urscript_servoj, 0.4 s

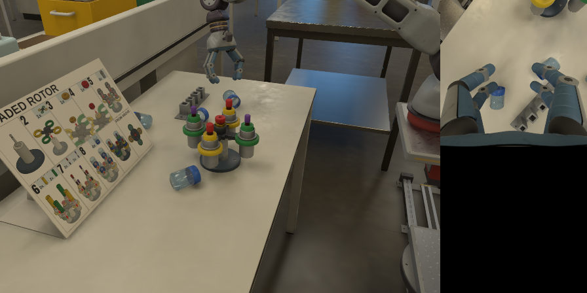R joints 2 53 59 16 83 -46, 956 48 149, -24 29 -93, 76 65 0, 62, tips 19 -39 146, 18 39 147, -18 39 146, -18 -39 146. Torso joints 385. Base. Camera 615 1180 601, 26 -81 -52, -95 -30 0
servoj([0.0329, 0.9294, 1.0286, 0.2853, 1.4564, -0.8078])
rq_move(131)
set_thumb([0.019, -0.039, 0.146])
set_index([0.018, 0.039, 0.147])
set_middle([-0.018, 0.039, 0.146])
set_ring([-0.018, -0.039, 0.146])
set_torso([0.385])
set_base([0.000, 0.000, 0.0000])

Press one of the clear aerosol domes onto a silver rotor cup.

servoj([0.1937, 1.1476, 0.7431, 0.3788, 1.6822, -0.8555])
rq_move(130)
set_ring([-0.018, -0.038, 0.146])
set_base([0.000, 0.000, 0.0001])
